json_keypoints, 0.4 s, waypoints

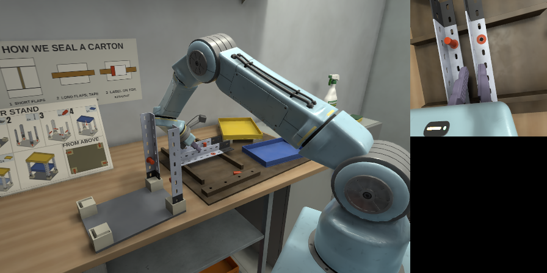R 612 -238 69, -25 -60 -76, -93 38 1, 19. Base. Camera 90 480 480, 52 -77 -38, -83 -56 -1
{"arm": {"points": [641.7, -165.6, 160.3, 629.8, -245.1, 69.1, 593.7, -230.4, 69.3]}, "base": [0.0, 0.0, 0.000]}

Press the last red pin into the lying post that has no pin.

{"arm": {"points": [603.7, -168.0, 184.1, 582.3, -248.3, 95.4, 548.9, -228.1, 93.8]}}
